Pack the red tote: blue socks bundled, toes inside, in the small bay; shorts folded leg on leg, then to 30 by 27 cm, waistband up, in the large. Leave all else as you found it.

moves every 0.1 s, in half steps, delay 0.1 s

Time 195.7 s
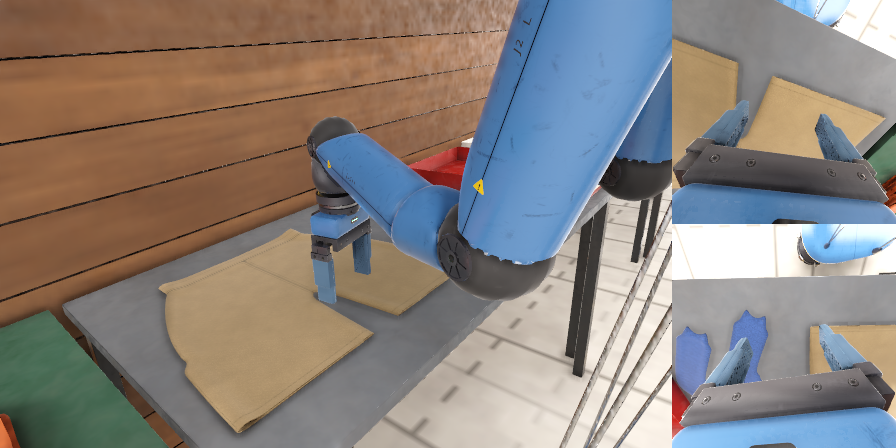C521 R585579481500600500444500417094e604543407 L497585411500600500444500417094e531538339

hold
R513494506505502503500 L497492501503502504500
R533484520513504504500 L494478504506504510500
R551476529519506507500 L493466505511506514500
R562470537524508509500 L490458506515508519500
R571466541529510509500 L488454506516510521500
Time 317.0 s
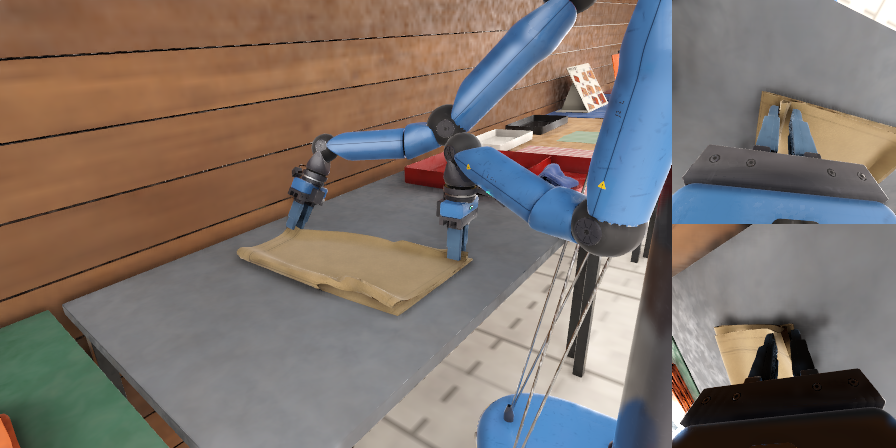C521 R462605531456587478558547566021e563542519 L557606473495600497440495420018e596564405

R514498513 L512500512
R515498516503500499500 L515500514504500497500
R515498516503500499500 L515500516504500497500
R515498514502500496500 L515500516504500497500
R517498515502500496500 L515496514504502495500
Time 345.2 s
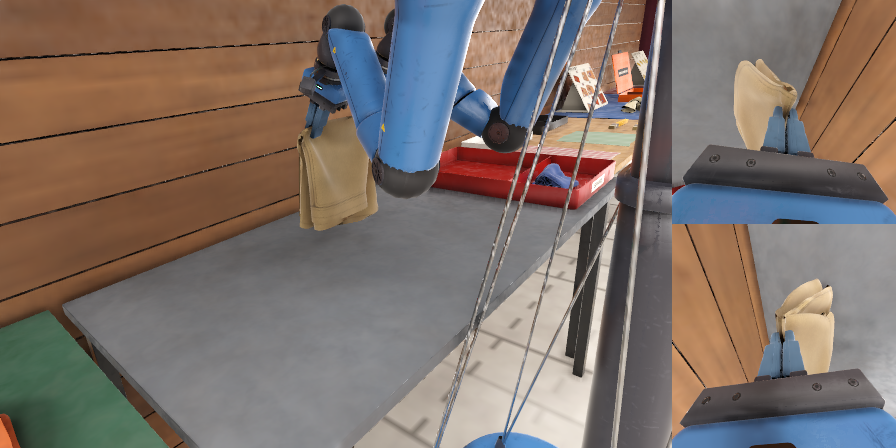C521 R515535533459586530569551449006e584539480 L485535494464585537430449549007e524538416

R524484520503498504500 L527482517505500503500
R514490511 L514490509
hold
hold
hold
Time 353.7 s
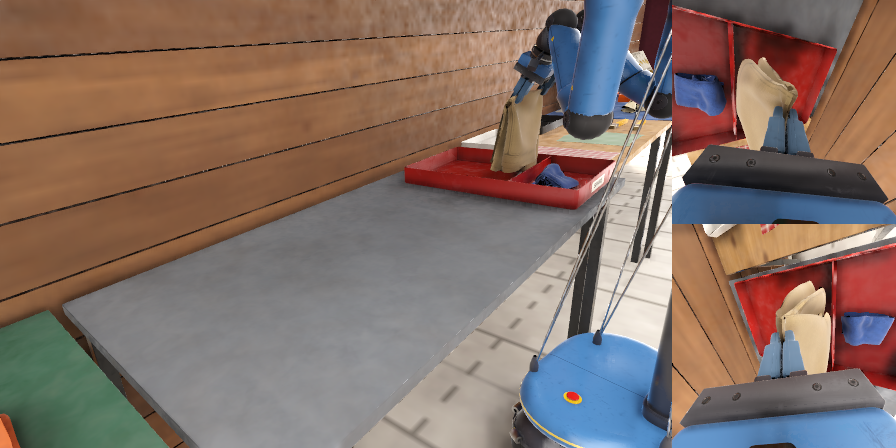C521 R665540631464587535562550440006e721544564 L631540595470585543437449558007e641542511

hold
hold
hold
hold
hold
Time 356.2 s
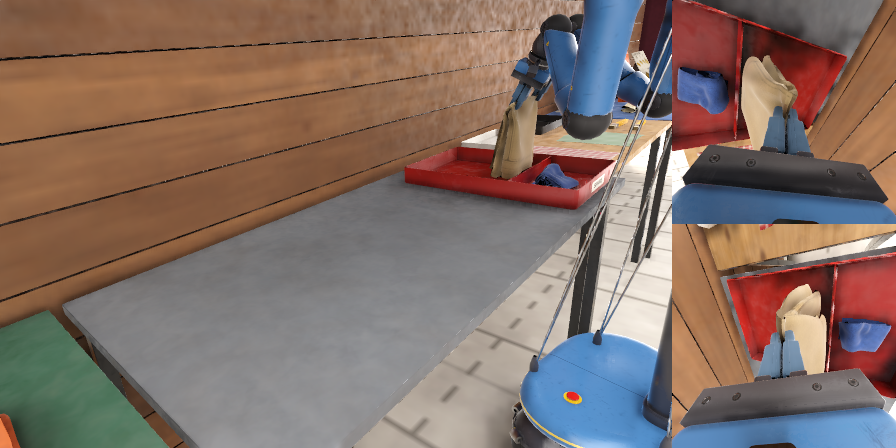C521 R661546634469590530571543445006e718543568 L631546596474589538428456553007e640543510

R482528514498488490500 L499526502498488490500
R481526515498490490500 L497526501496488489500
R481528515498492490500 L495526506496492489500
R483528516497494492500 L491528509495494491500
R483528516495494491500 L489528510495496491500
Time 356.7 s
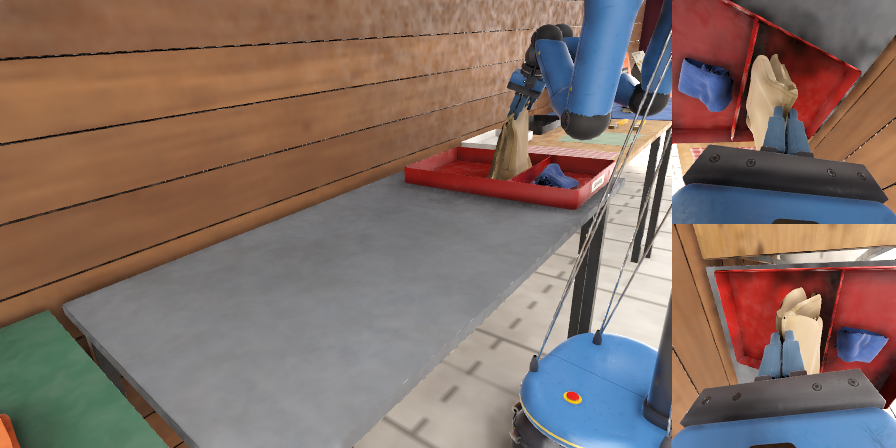C521 R656554638474593525580535451006e714543573 L630554597480592533419466548007e639543510

R481528517495496491500 L488526512495496491500
R479524521496502494500 L477524520495500496500
R476520526496506498500 L466520528495506497500
R474518527496508500500 L462518533495508497500
R474516527496508498500 L461516535495508497500
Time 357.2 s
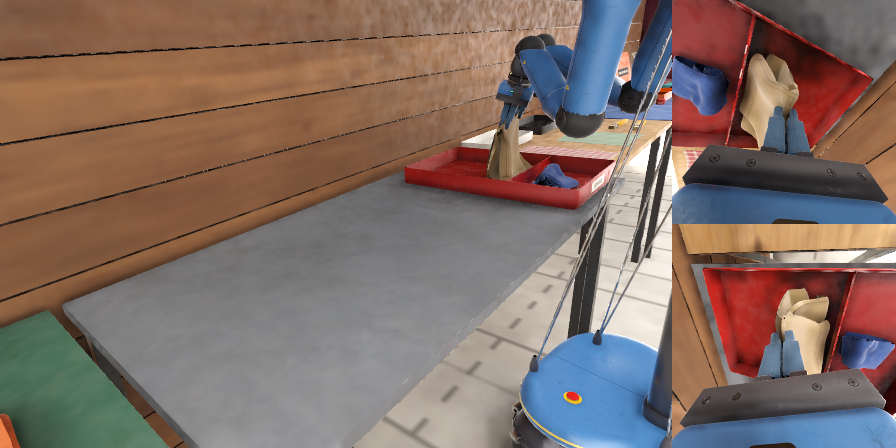C521 R650561644479596520581528449006e708541579 L624561603485595528418473550007e637541516

R474516527496508498500 L461516535495508497500
R474518527496508498500 L462516533496508498500
R473520529496506498500 L461518535496508498500
R470522530496506498500 L459522538496506498500
R467522533496506498500 L458524537495506497500
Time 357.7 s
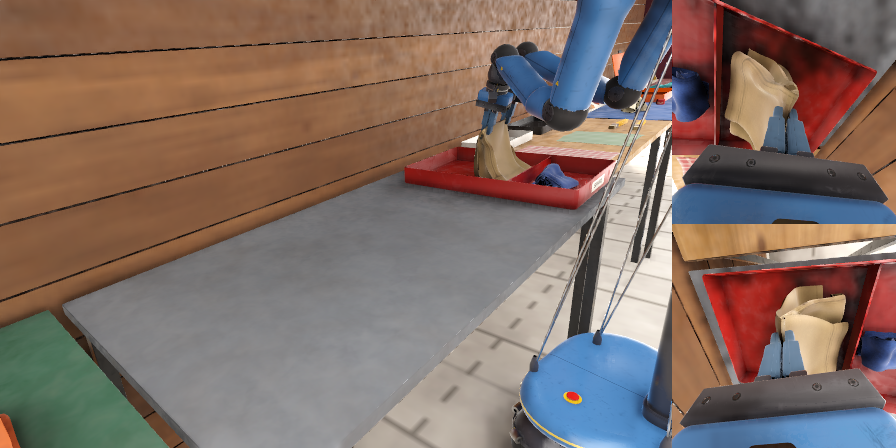C521 R643567652482597517578524442006e701537586 L613567613489596524421477557007e633538526

R466522535497504496500 L458524537495506497500
R467522533497504496500 L458522537496506498500
R467524531498506499500 L460522536496506498500
R471524528 L464524534498506499500
R474526525502504501500 L468526529
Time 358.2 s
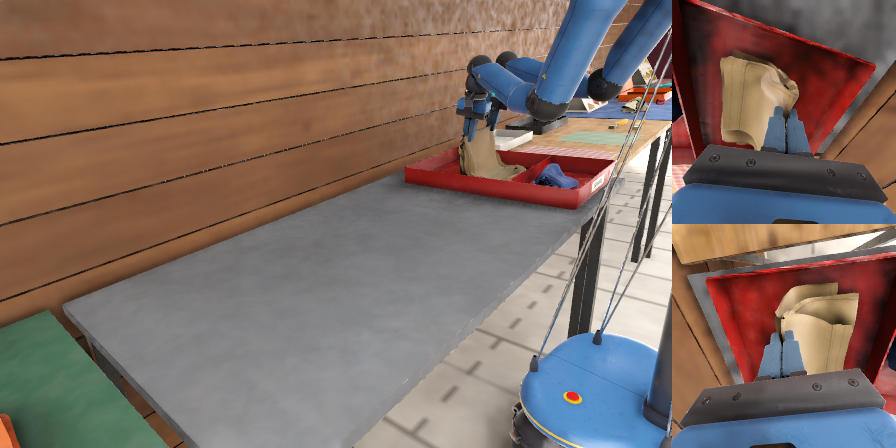C521 R633574661485598515575521438006e694532595 L602574623493598520423482562007e627532537

R475528524501504503500 L469526527501502503500
R475528524 L469528527501504503500
R474528525501504503500 L469528527501504503500
R475526524 L472526526
R487514514 L481516515502502501500
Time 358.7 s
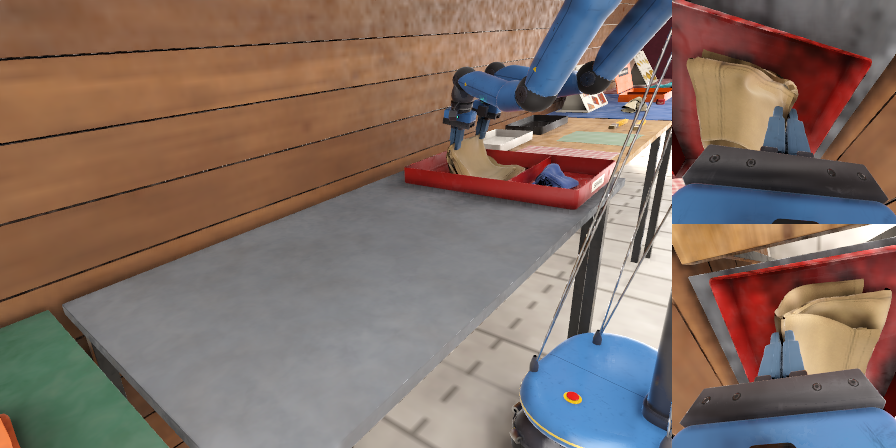C521 R626582668484598515573522435006e688527600 L594582631492598521425481564007e623528544

R497502505
R503498499
hold
hold
hold
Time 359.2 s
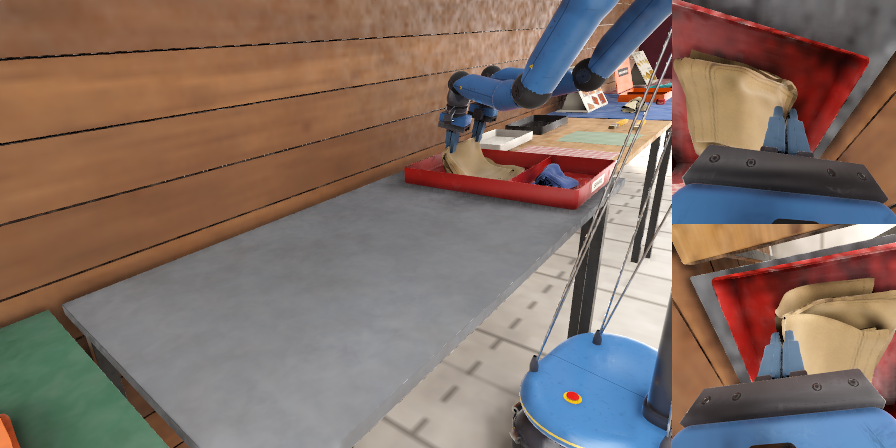C521 R625583669484597515573522436006e688526601 L592583632492597522426480564007e622527544

hold
L500498500
R500498500e500510500 Le500510500
Re499518502 Le500518500
Re499524502 Le499524502
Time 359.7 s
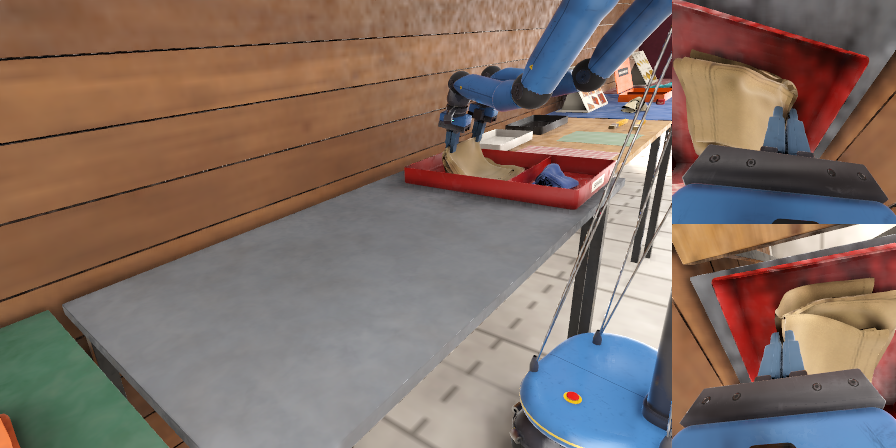C521 R625584669484597515573522436006e688528601 L592583633492597522426480564007e622529544

Re499528502 Le499528502
R500498500e499532502 Le498532504
Re496534503 Le498534504
Re496536505 L500496500e497536505
Re496536505 Le499536506
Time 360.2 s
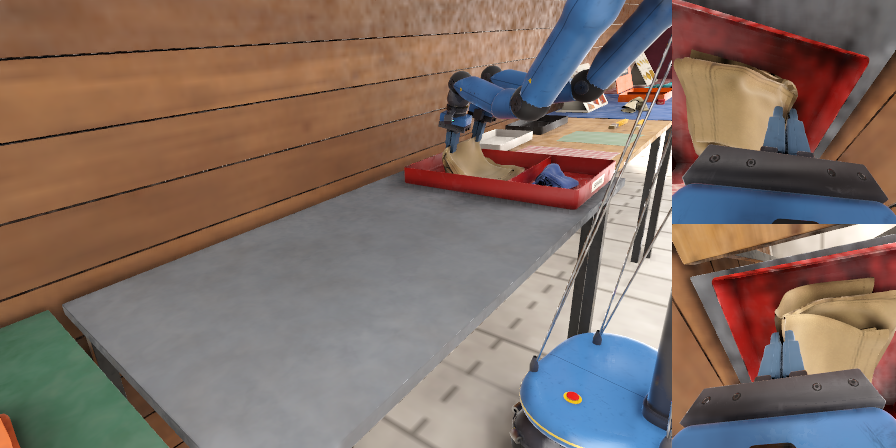C521 R625583669484597515573522436006e687537601 L592583633492597522426480564007e622538545

Re496536505 L500498500e498534508
Re495532506 Le498532508
Re495530506 Le497530507
Re496526505 Le497526505
Re496522505 L500500500e497522505
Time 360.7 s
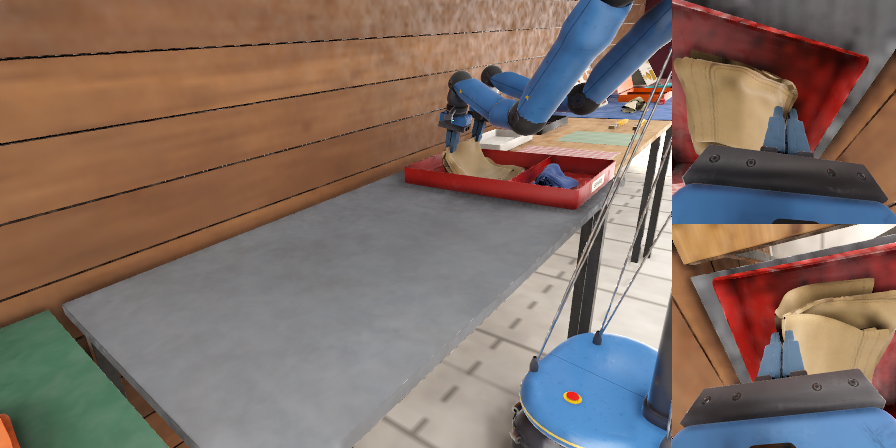C521 R625583669484597516573523436006e686546603 L592583633492597522426480564007e621547547

R502500501e496516503 Le498516504
Re498512504
R500500500
hold
hold
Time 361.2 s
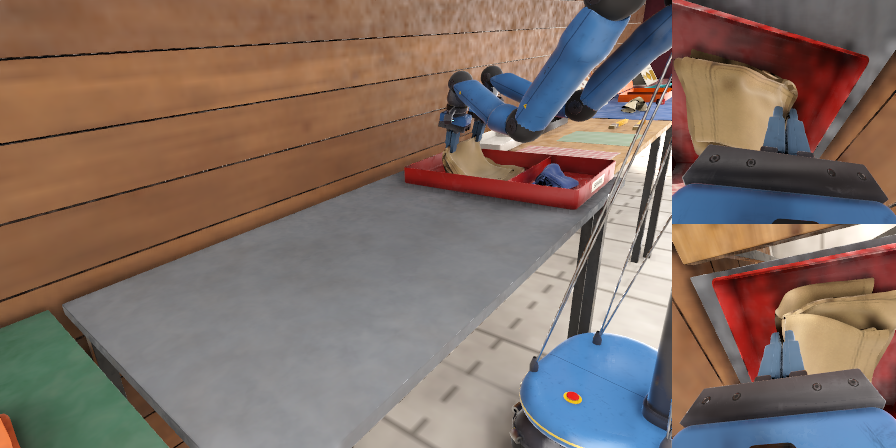C521 R625583669484597515573522436006e686549603 L592583633492597522426480564007e621550548

hold
R485516513 L487518509498498499500
R470534526499498497500 L472534522
R464540534499496497500 L466540528497498496500
R464538534501496498500 L467540526498496495500
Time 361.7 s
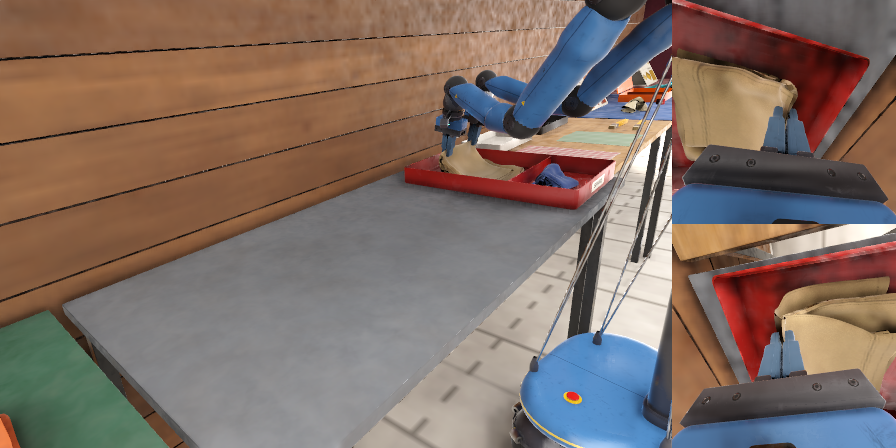C521 R620589674485598514574521437006e682544607 L588589637493598520425482563007e618546551

R469532527501496498500 L474534523499496497500
R476528522 L481530517498496499500
R479526521502498501500 L481526515499496497500
R480526519502496501500 L481524515
R483522516502496501500 L485522513498498499500
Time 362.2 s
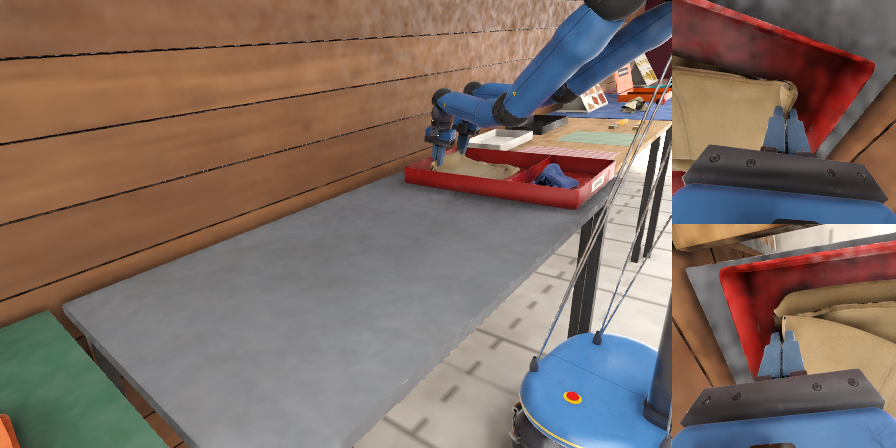C521 R612598680485598514577520439006e675533614 L582598642496598519422485561007e614539557

R488520512502498501500 L489522508498498499500
R489518510504498502500 L492518507499498497500
R491516509 L495516506499498497500
R496508505 L496510503
R499502502
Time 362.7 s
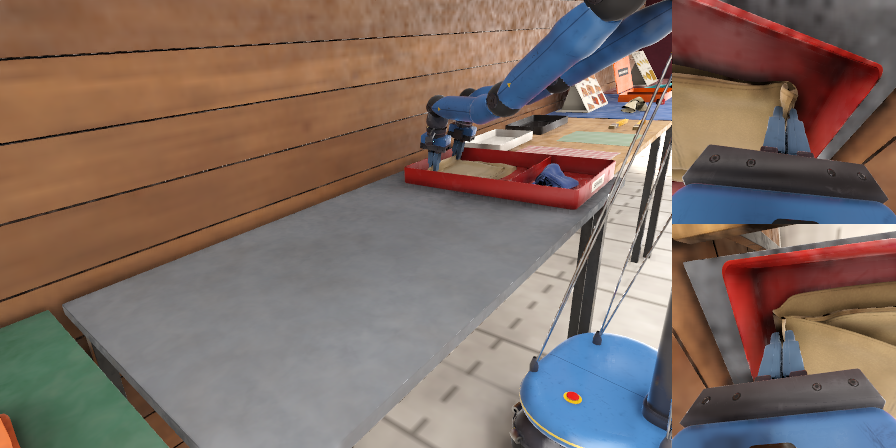C521 R610602683484598515578522441006e672527617 L580603644497598517421487560007e612533561

hold
hold
hold
R500508500502500501500 L501508498501500503500
R500514500503500504512 L501514498503500504513
R502512501
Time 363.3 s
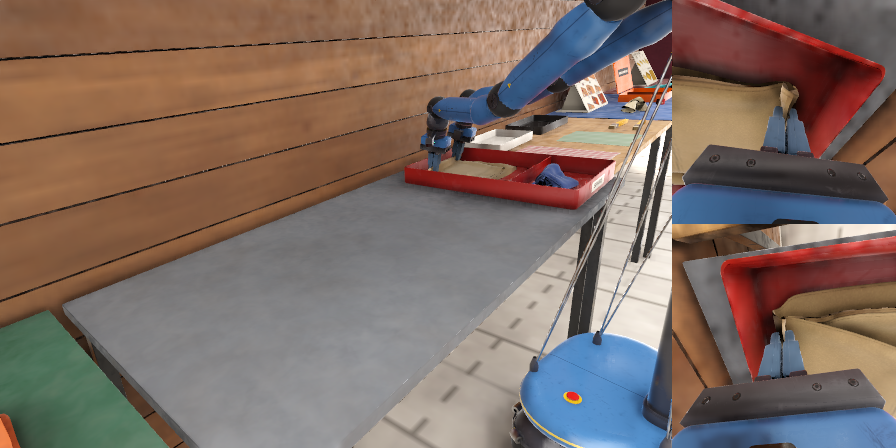C521 R610604683483597516577523441006e672528616 L580604644495598518421485560007e612535560

R502506501 L500506500
hold
R500500500500500500497
hold
hold
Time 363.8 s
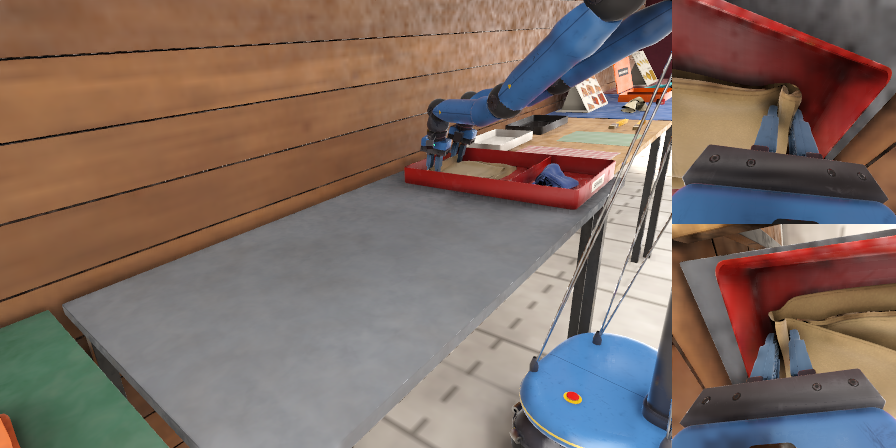C521 R610605683483597516577524441018e673528616 L580605644495598518421485560020e612535560

R500498500500500500509 L501498498
hold
hold
hold
hold
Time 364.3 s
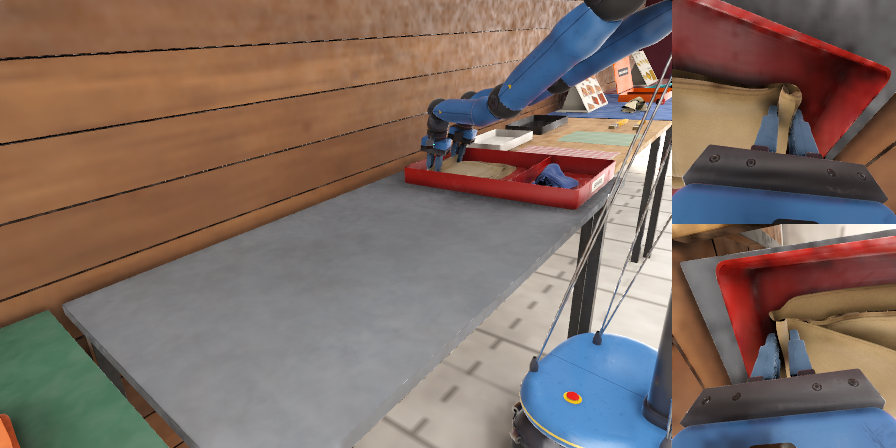C521 R610605683483597516577524441017e672528616 L580605644495598518421485560020e612535560

L500498500
R497498501502500501500 L496498505502500501500
R496498505504500502500 L491498509505500504500
R493496505505500504500 L489496510506500505500
R493496505 L488496512506498505500
R496496505503500504500 L488496512504498506500
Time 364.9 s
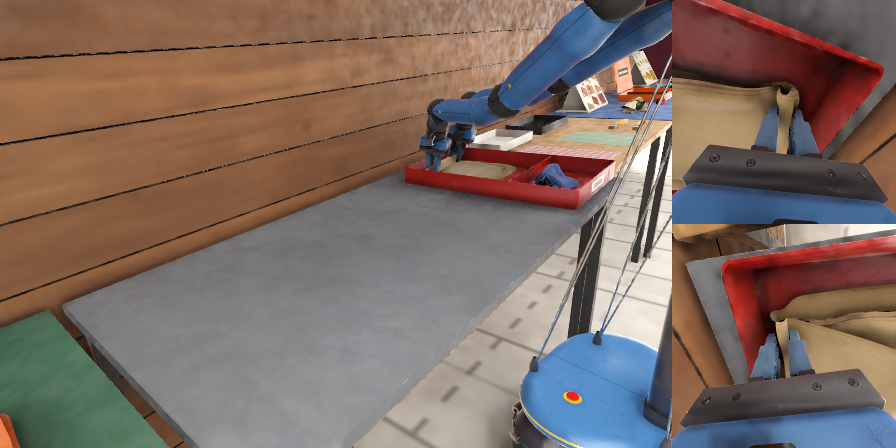C521 R609604684481596519577527442017e672528616 L578604646493597522421481559020e612535560

R496494505503500504500 L489494510504500506500
R496486503 L492484507
R496472503 L496474503
R500468500 L497466501
R500468500499500497500 L497468501
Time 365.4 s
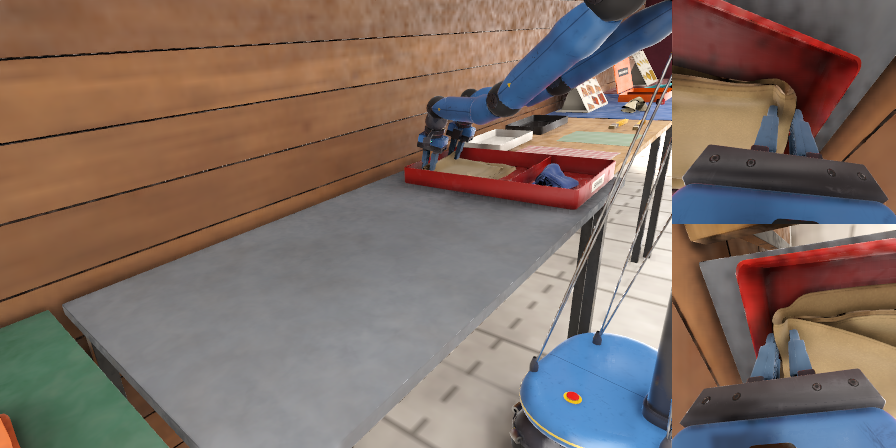C521 R607600685479596520576529442017e673530615 L576600648490597524422477558020e612534560

R500468500 L499468502499500497500
R500468500 L500468500
R508464493 L507464495500500500500
R516456485 L516458485501500503500
R520456481501500503500 L520454481503500504500
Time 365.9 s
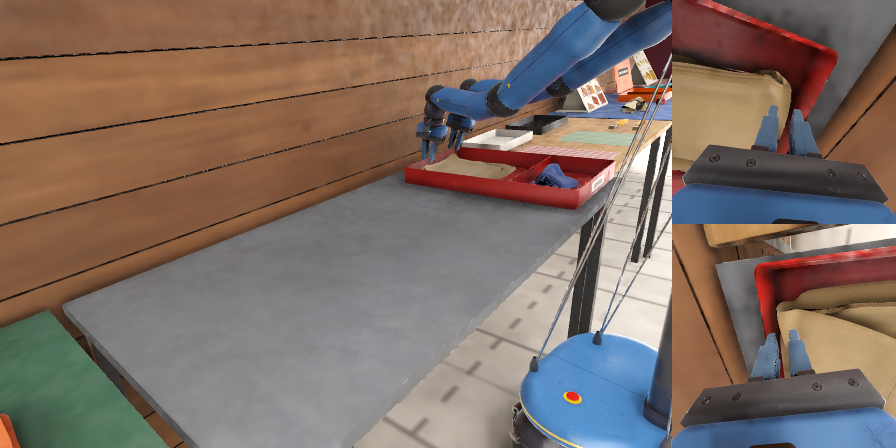C521 R608590684480596519577528442017e675534613 L576591648490597524422478558020e613537559

R521454479 L521454479503500504500
R521454479502500501500 L521454479503500504500
R520456481502500501500 L520456481503500504500
R520458481 L518456482503500504500
R521456479501500503500 L521456479503500504500
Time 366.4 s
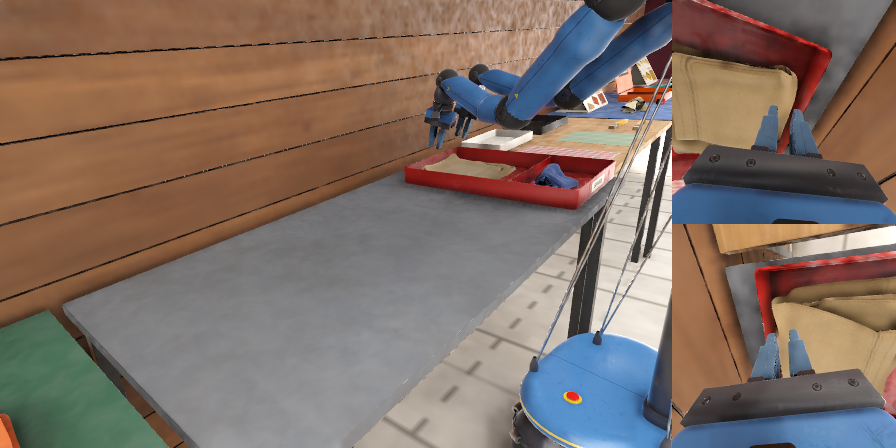C521 R614578679478595521576530442017e680541609 L582578642487595527423473557020e617543554

R529456472505500504500 L531458473505500504500
R540462464506500505500 L540462464506498505500
R544462459505500507500 L544462459507498508500
R545462457505500507500 L545462457507500508500
R544464459507500508500 L542462458505500507500
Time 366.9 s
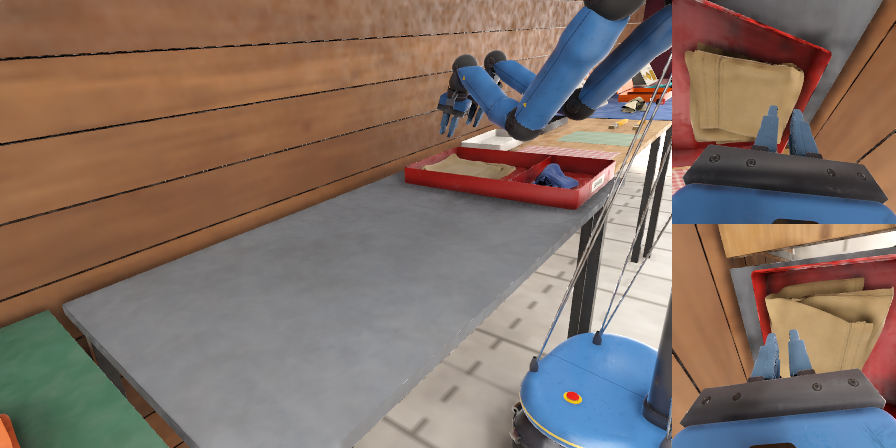C521 R624566670473593526574537444017e687551601 L591567633481593532424465555020e624551546

R541466462505500507500 L541466462505500507500
R525480476503500504500 L525480476
R508494493
hold
hold
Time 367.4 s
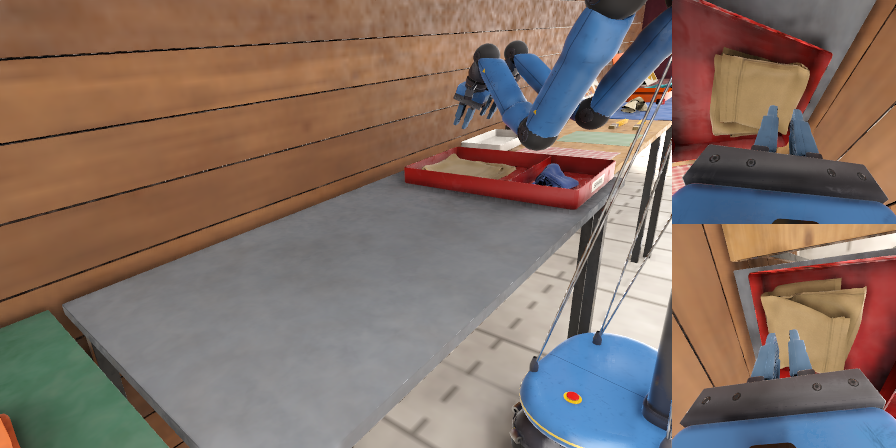C521 R631561663470591529572542445017e691554597 L598561626477591535425460554020e627554542

hold
hold
hold
hold
R516506472 L502502486500500500540
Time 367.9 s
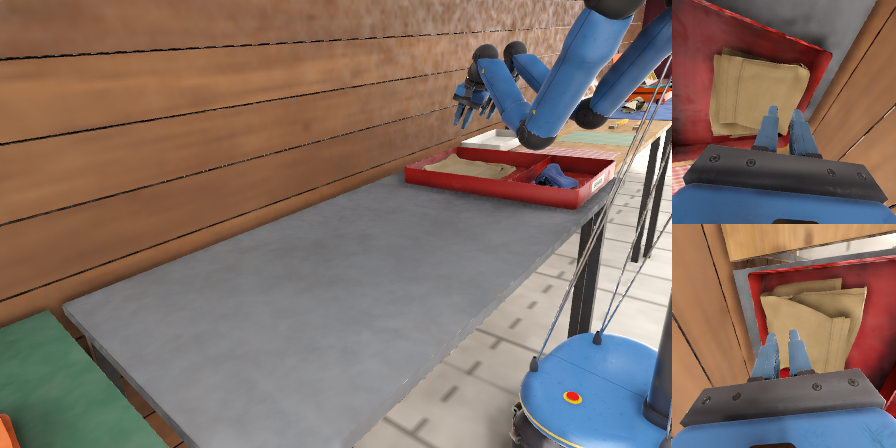C521 R631561663470591529573542445017e691554598 L598561626478591535425461554020e627554542

R530512446499504502500 L506506469500502500540
R538514434 L507508457502502501540
R539514432499504502500 L508508451502502501540
R538514434499504502500 L510510447500504500540
R537514436499504502500 L509512444500504500540
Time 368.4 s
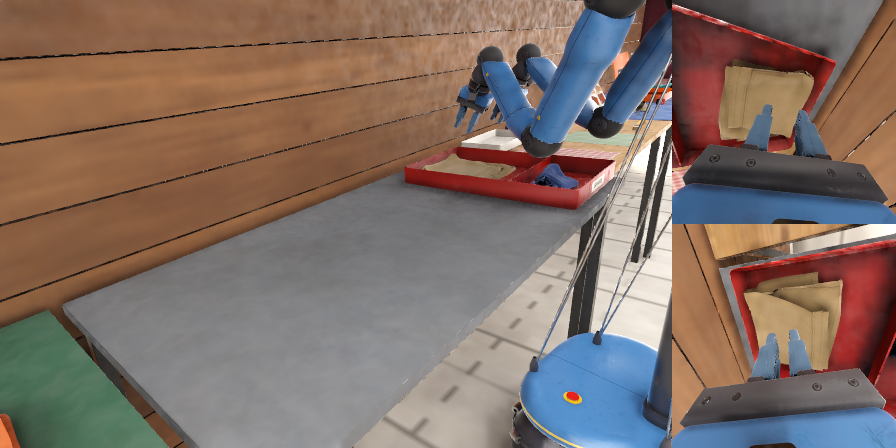C521 R639564648469590530570543443017e701563585 L600563616478590536426460555048e629560533

R539516437499506502500 L509514440501504498538
R539516437497506501500 L511514436501504498500
R537516436497504501500 L512512435500504500500
R537516436499504502500 L512514435500504500500
R537514436499504502500 L512514435500504500500
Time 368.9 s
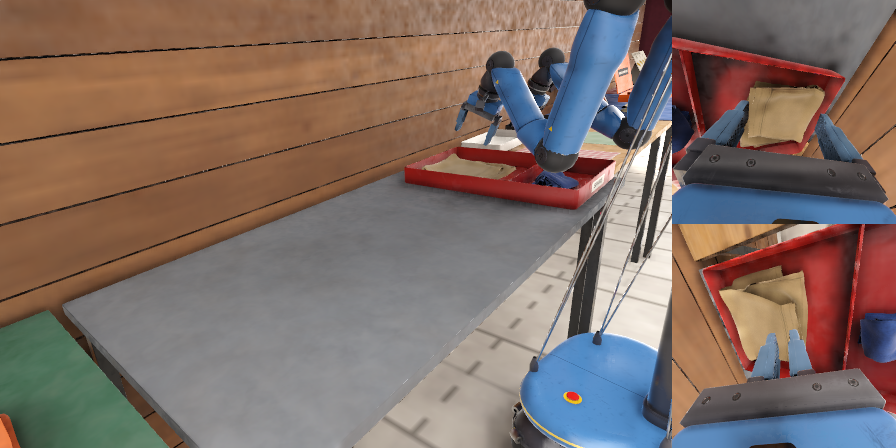C521 R649569631469590530567543439017e714568570 L602567599480590538428460557094e632566517

R537516438497504501500 L511514436500504500500
R533524445495502497500 L510512438500504500500
R531534453492500494500 L510512443500504500500
R535544450491500491500 L510512447500504500500
R539548448490500489500 L508512451
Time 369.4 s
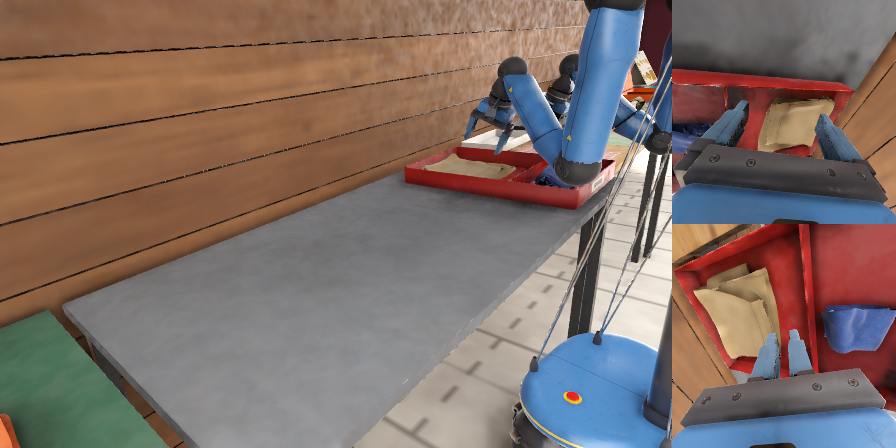C521 R659575615472592527566539436017e727569558 L605570582481590539431459560094e637569500

R535544450491500491500 L506510456500502500500
R529536458493500492500 L506506465
R518520476 L504504482
L500502496
hold
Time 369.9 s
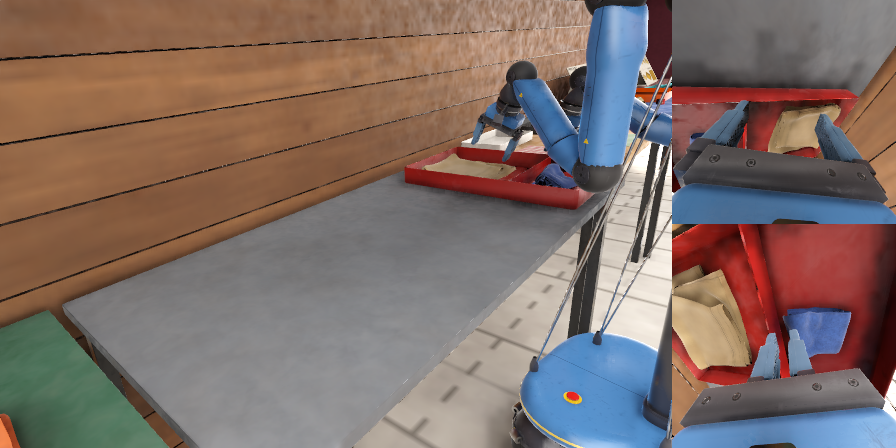C521 R666584604478595522568531434017e736568552 L607572573482590540432459561094e640569492

hold
R500500500
hold
hold
hold
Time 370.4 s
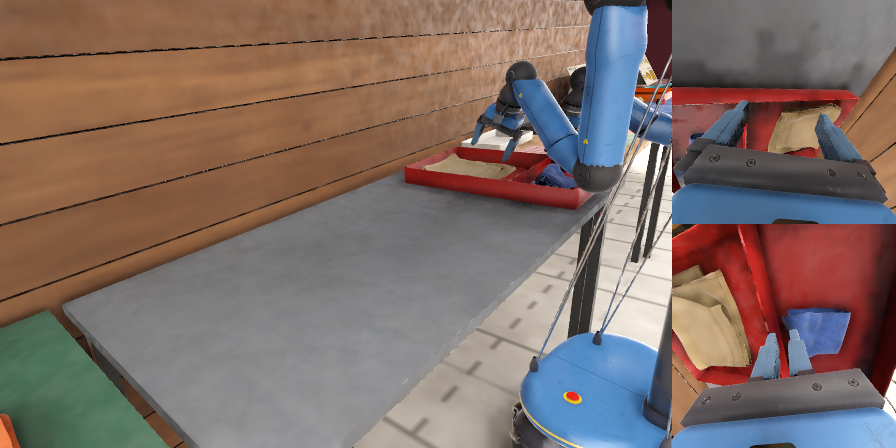C521 R666584605478595522568531434017e736568552 L606572573482590540432459561094e640569492

hold
hold
hold
R499500502
hold
hold
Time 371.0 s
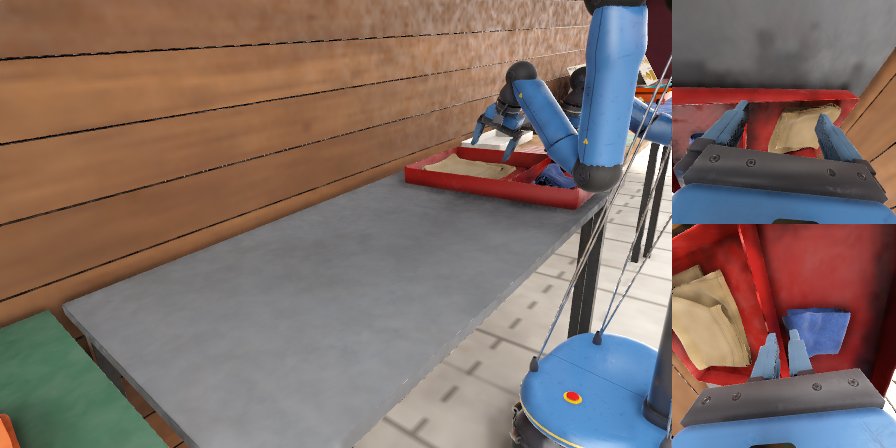C521 R666585605478595522568531434017e736568552 L606572573482590540432459561094e640569492

hold
R500512496497500496500
R501526494494500495500
R502530492492500494500
R503530493495500493500
